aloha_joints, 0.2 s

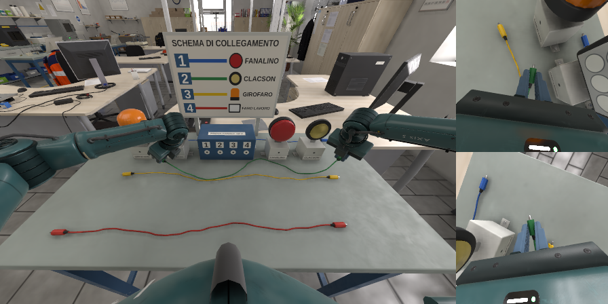R joints 107 58 -122 92 -111 69 -88, 549 -430 63, 32 -35 -88, -79 -61 -4, 13. L joints 82 36 -89 94 53 -104 118, 540 253 61, 26 50 -82, 89 -46 0, 13. Torso joints 362. Base. Head 0 40. Camera 114 0 450, 77 0 -64, 0 -100 0
[1.428, 0.621, -1.549, 1.639, 0.921, -1.822, 2.055, 0.11, 1.871, 1.015, -2.122, 1.601, -1.933, 1.208, -1.532, 0.11, 0.362, 0.000, 0.000, 0.000, 0.003, 0.699]

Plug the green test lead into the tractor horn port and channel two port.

[1.457, 0.613, -1.573, 1.705, 0.918, -1.773, 1.976, 0.00, 1.894, 1.060, -2.120, 1.654, -1.943, 1.173, -1.649, 0.00, 0.362, 0.000, 0.000, 0.000, 0.003, 0.699]
